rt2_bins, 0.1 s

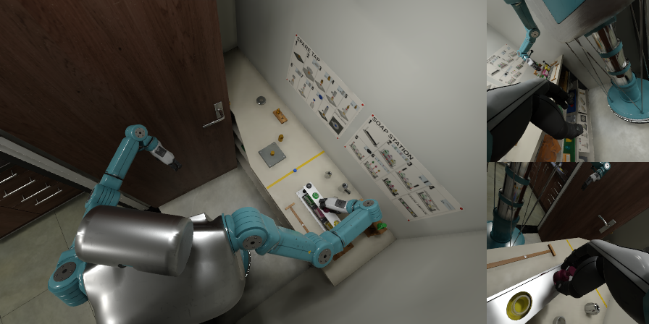R 48 -625 989, 2 2 -100, 72 70 3, 23, tips 16 28 124, 24 66 125, 6 66 125. L 431 4 1070, -2 -2 -100, 71 71 -3, 45, tips 16 -17 125, 24 -76 126, 6 -77 126. Base. Camera -44 -221 2169, 34 -8 -94, -28 -96 -2

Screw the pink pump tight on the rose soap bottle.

0 128 128 128 128 128 128 230 128 136 126 128 124 127 128 124 127 128 128 128 128 128 128 137 128 128 128 128 128 128 128 128 128 128 128 128
